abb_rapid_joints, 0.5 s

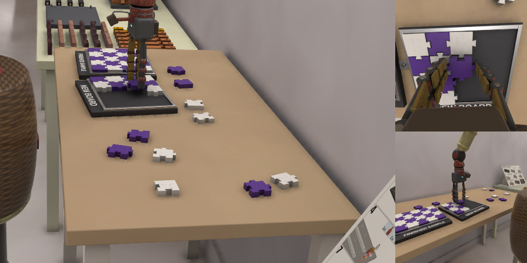R joints -21 12 38 98 0 31 20, 498 183 62, 0 0 -100, 3 -100 0, 58. Torso joints 272. Base. Camera 59 -1533 659, 32 86 -39, 95 -31 9
MoveAbsJ [-21.4,12.2,38.1,98.1,-0.4,31.4,20.3], vmax, fine, tool0;
g_MoveTo 58.3;
Set_torso [272.5];
Set_base [0.0,0.0,0.0];

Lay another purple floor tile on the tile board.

MoveAbsJ [-21.1,12.2,38.1,98.1,-0.4,31.4,20.0], vmax, fine, tool0;
g_MoveTo 53.6;
Set_base [0.1,-0.1,0.0];
